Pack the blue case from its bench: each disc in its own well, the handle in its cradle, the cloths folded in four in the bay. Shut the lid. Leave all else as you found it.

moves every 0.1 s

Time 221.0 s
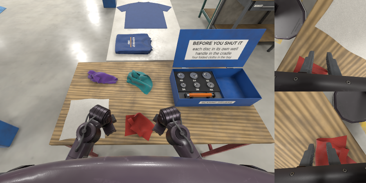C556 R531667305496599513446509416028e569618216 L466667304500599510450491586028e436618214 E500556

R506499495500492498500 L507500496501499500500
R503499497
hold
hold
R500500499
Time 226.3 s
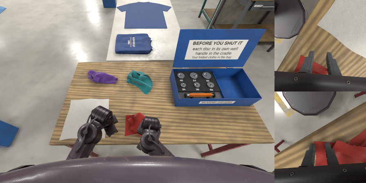C556 R516684295500600500410500543022e564621227 L467667304500599511449491586028e434618214 E500556

hold
hold
R501502499500500500495
R499502499
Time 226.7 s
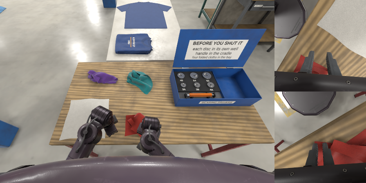C556 R516684295500600500410500543011e564621227 L467667304500599511449491586028e434618214 E500556

R498502500500500500495
R498502500500500500495
R498502500
R498502500
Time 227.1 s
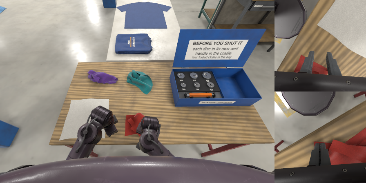C556 R515684296500600500410500543001e563621227 L467667304500599511449491586028e434618214 E500556

R498502500
hold
hold
hold
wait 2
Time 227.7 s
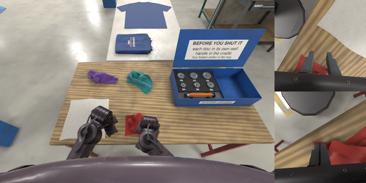C556 R515684296500600500410500543001e563621228 L467667304500599511449491586028e434618214 E500556

R500497499
R500493499
R500489500
R500489499
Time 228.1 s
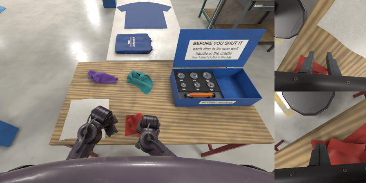C556 R515681296500600500410500543001e566621229 L467667304500599511449491586028e435618214 E500556

R500493499
hold
hold
hold
R506501501 L502500499499501500472
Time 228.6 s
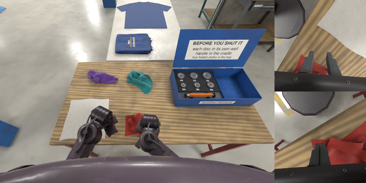C556 R515680296500600500410500543001e567621231 L467667304500599511449491586028e434617214 E500556

R511503503 L503501499499502500500
R510504503 L504502500500502500500
R508505502 L505502500500503500500
R504505501 L506502499499504500500
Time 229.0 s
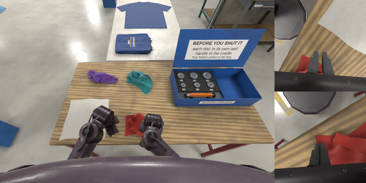C556 R519682297500600500410500543001e566621228 L469668304500600509453492588001e435618215 E500556

R502506499 L507503499498504500500
R502506498 L508504499498505500500
R503504497500499500500 L509505499499505500500
R504502496500497500500 L510505499499506500500
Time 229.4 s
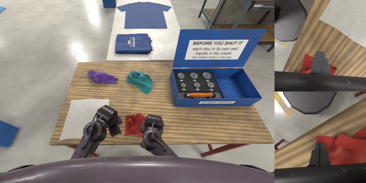C556 R520684297500600500409500542001e564621226 L473670304500600507460494591000e437619217 E500556

R505501495500494500500 L510505500498507501500
R506501494500491500500 L511505500498506501500
R508501493500487500500 L511506499498506500500
R509501492500485500500 L510505499498506500500
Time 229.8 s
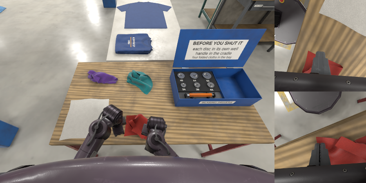C556 R522684295500600500404500527001e566620222 L477673304500600503469497595000e438620220 E500556

R510501491500484499500 L510504499498506500500
R510501491500483499500 L508504499499505500500
R509501491500483500500 L507504500499505500500
R509501491500484500500 L506503500499504500500
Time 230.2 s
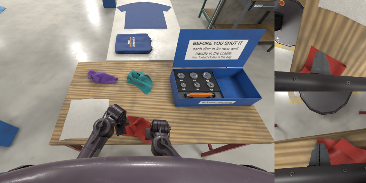C556 R526684292500600500400500502001e568619217 L481675304500600501477499597000e440620223 E500556

R509501492500486500500 L505502499499503500500
R507501494500489500500 L504502499499502500500
R505501495500492500500 L503501499499502500500
L502500499500501500500
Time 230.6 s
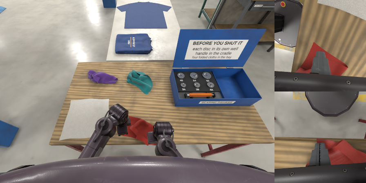C556 R528684290499600500401499487001e569617213 L482675304500600500480500598000e441621224 E500556

R501501498500499499500
hold
hold
hold
hold
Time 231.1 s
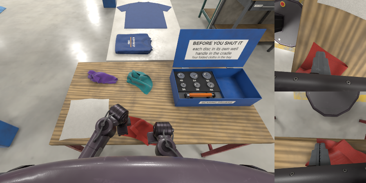C556 R528684290500600500401500487001e570617213 L482675304500600500480500598000e441621224 E500556

L500501499500503500500
L501502499500506500500
L501502499500510500500
L502503499500513500500
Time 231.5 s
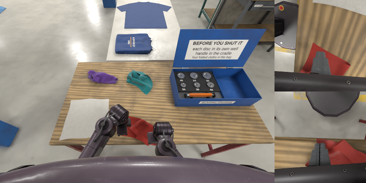C556 R528684290500600500401500487001e570617213 L483676304500600500492500600000e441621224 E500556

L502504498500515500500
L502505498500516500500
L502505498500516500500
L502505498500516500500
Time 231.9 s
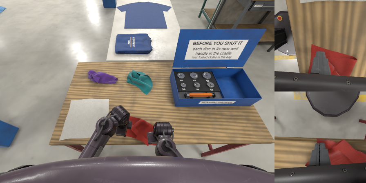C556 R528684290500600500401500487001e570617213 L484679304500600500516500599000e441621225 E500556

L502504498500516500500
L502504499500515500500
L502504499500512500500
L501503499501509500500
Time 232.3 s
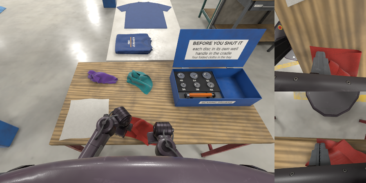C556 R528684290500600500401500487001e570617213 L484681303500600500536500593000e441621226 E500556

L500503499501505500500
L500504499
L501505499
L500506499
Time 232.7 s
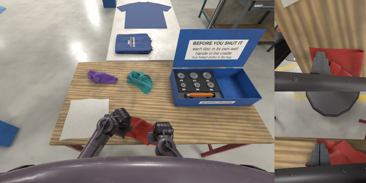C556 R528684290500600500401500487001e570617213 L485683303500600500539500592000e440621227 E500556

L498504497
L497502495
L495501494500498500500
L494501492500496500500
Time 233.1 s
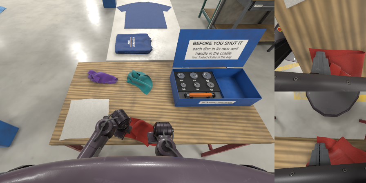C556 R528684290500600500401500487001e570617214 L483684302500600501537500593000e439621225 E500556

L492501490500493500500
L490501488499491500500
L489501487499490500500
L489501487500489500500
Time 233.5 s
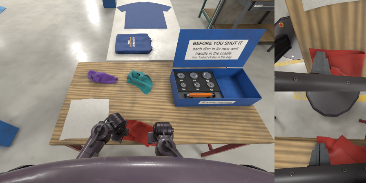C556 R528684290500600500401500487001e570617214 L479684297501600500524500597000e437619220 E500556

L489501487500489501500
L489501487500489501500
L489501487500489500500
L489501487499489500500
